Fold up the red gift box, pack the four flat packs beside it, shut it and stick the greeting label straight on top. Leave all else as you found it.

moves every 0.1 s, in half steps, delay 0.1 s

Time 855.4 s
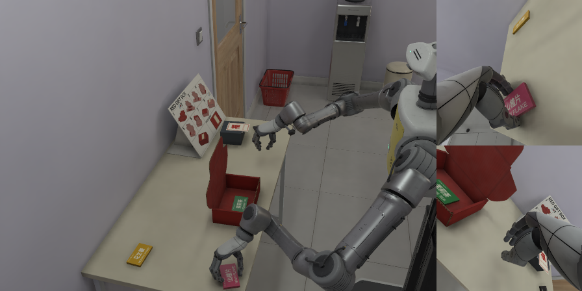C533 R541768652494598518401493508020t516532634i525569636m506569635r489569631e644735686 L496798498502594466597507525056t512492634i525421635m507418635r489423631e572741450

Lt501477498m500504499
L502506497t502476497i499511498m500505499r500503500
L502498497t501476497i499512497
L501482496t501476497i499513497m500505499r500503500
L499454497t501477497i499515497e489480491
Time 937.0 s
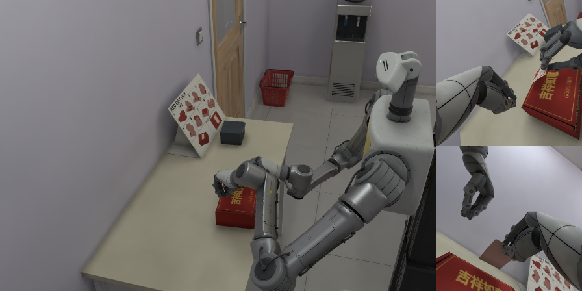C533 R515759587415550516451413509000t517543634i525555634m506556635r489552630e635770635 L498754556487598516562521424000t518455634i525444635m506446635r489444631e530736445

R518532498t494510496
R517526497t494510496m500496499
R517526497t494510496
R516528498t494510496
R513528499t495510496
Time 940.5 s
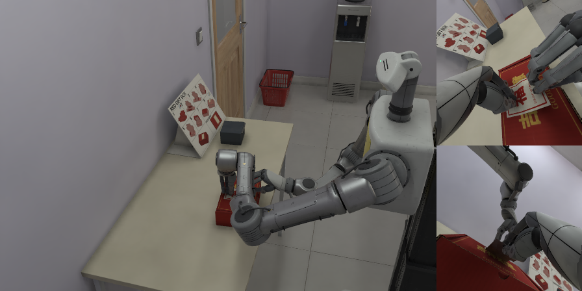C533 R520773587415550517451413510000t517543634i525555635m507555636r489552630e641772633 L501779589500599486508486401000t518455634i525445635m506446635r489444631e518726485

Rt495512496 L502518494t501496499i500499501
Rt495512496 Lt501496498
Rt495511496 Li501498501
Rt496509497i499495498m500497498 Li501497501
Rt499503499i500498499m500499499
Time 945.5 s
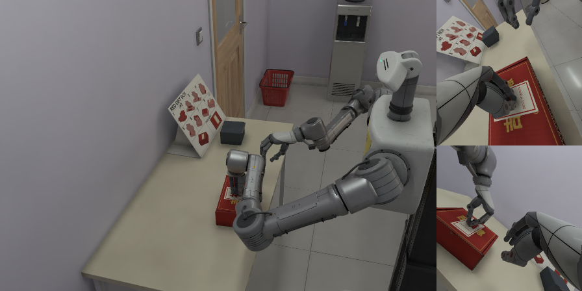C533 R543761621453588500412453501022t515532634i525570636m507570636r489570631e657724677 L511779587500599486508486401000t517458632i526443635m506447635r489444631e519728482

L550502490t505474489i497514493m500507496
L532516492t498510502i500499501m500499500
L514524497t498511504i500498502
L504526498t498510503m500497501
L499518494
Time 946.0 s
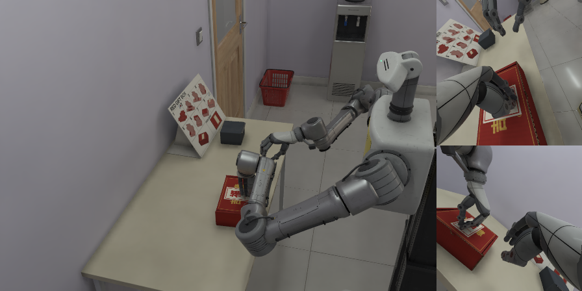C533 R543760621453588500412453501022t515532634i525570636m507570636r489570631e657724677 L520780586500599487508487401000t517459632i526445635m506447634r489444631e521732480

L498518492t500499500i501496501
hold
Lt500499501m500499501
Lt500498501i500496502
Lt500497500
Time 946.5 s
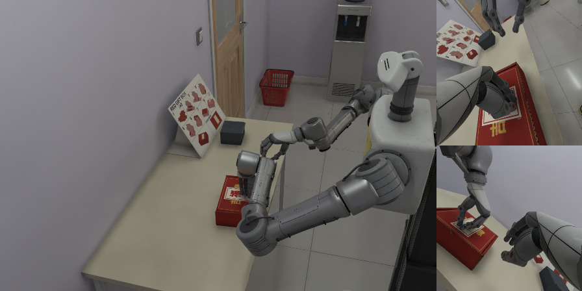C533 R543760621453588500412453501022t515532634i525570636m507570636r489570631e657725677 L520780587500599487508487401000t517461634i525448634m506447634r489444631e521732480

Lt501496500
Lt501495500i501497501
R498498496 Lt501495500
Lt501496499i500498501m500500501
Lt501495498i500499501
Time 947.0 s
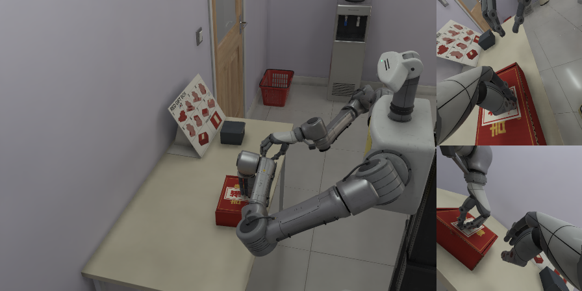C533 R543760621453588500412453501022t515532634i525570636m507570636r489570631e657725677 L520780587500599487507487401000t517459635i524448634m506447634r489444631e521732480

Li500499500
Lm500499500
hold
R492496504501500498500t499497500i500503500m500503500r500503500 L498500489t500498499i501496501m500496501r500497500e494490498
R480492523502500494500t499493500i500507500m500507500r500506500 L498472489t498511500i502483503m501486502r500490501
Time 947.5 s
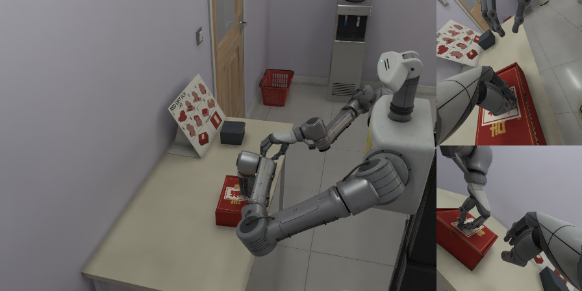C533 R543760621453588500412453501022t515532634i525570636m507570636r489570631e657725677 L520780587500599487507487401000t517459634i524448634m506447634r489444631e521732480

R471488536501500491500t498490500i500510500m500510500r500509500 L490452479501492503500t496525500i503471502m500476501r500472501
R472486539501502491500t498489500i500511500m500511500r500510500 L481448456504480505500t495528500i500474501m500474501r500470500
R473486540504502491500t498489500i500510500m500510500r500511500 L475456430507468507500i499480498m500483499
R473484537504500491500t499491500i500509500m500509500r500509500 L470464415511460509500t499508499i498490498m500487499
R470486538503500492500 L465470409509456511500i499495499
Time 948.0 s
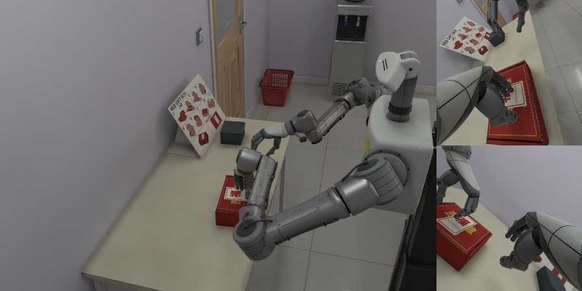C533 R536758630460592502408460501049t513518634i525583636m507583636r489583631e651715681 L516770578499599489522490403052t513485634i526416636m506418636r489413632e519729471

R471488540503500492500 L463470411509456511500m500496500
R471488540504500491500e473460511 L464470413508456510500
R471486540504502491500e467458509 L463472411508456510500
R471486540503502492500 L463472411509456511500
R471486540501500491500 L465470409509456511500
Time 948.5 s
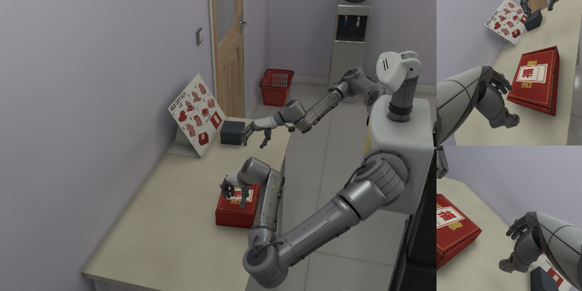C533 R528755642468595504405468500059t512513634i525589636m507589636r489589631e644704684 L506762555492600497559503419060t512487634i525411635m507411635r489410632e526732449

R472486539502500489500 L465470409507456512500
R470486538503500492500 L463472411507458512500
R471488540503502492500 L462472412509456511500
R471488540504502491500 L465472412509456511500e527494456
R477488531 L475478430506466509500e518492466
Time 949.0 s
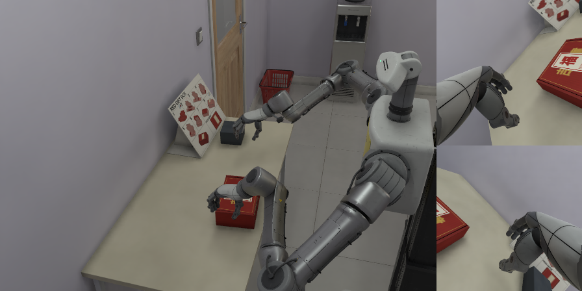C533 R520753653476597506403476500059t512513634i525589636m507589636r489589631e638696685 L495754531482598502585516450060t512487634i525411635m507411635r489410632e535733432

R489492512502500497500 L486488464501482506500
hold
R503498499
hold
hold
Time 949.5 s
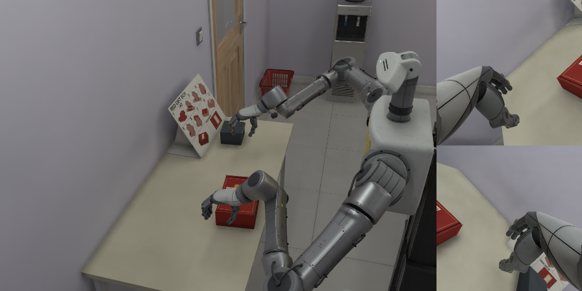C533 R517751657480598507402480500059t512513634i525589636m507589636r489589631e634693685 L491751522478598501591521464060t512487634i525411635m507411635r489410632e537732428

hold
R504498498
hold
hold
R503498499
hold
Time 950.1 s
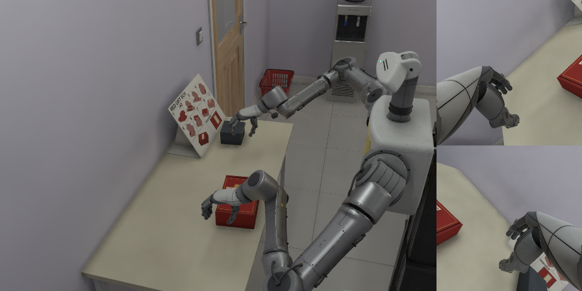C533 R517751657479598507402479500059t512513634i525589636m507589636r489589631e635693685 L491751522478598501591521464060t512487634i525411635m507411635r489410632e537732428

hold
hold
hold
hold
hold
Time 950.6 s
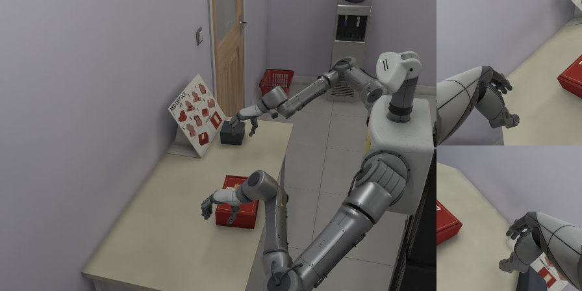C533 R517751657479598507402479500059t512513634i525589636m507589636r489589631e635693685 L491751522478598501591521464060t512487634i525411635m507411635r489410632e537732428

done
